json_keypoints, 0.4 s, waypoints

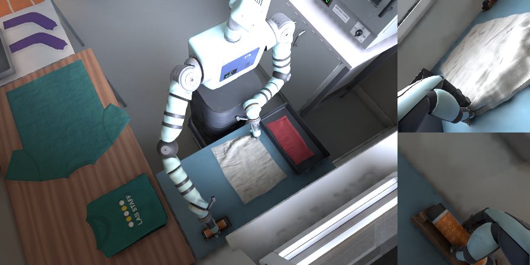R 611 -432 25, 16 1 -99, 99 2 16, 27, tips 13 22 104, 18 61 105, 4 61 105. L 313 0 13, 0 0 -100, -100 7 0, 0, tips 13 -29 106, 19 -39 104, 4 -38 105. Base. Camera 542 -439 1258, -30 14 -94, 50 86 -3
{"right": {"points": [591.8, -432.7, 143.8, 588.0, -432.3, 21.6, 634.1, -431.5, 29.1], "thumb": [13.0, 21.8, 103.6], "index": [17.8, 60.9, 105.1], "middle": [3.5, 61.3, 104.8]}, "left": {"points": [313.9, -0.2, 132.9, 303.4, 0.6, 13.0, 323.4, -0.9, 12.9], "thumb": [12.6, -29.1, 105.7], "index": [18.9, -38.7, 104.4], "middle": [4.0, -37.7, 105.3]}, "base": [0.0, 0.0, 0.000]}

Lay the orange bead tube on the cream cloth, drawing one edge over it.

{"right": {"points": [586.5, -431.8, 160.7, 590.0, -431.2, 39.7, 621.3, -430.5, 44.8], "thumb": [14.0, 34.8, 100.6], "index": [17.8, 49.9, 103.1], "middle": [3.5, 55.3, 103.8]}, "left": {"points": [313.3, -0.3, 129.0, 303.2, 1.3, 9.1, 323.1, -0.5, 9.0], "thumb": [14.1, -51.9, 96.8], "index": [15.5, -27.8, 98.7], "middle": [4.3, -32.9, 102.5]}, "base": [-0.1, 0.0, 0.000]}
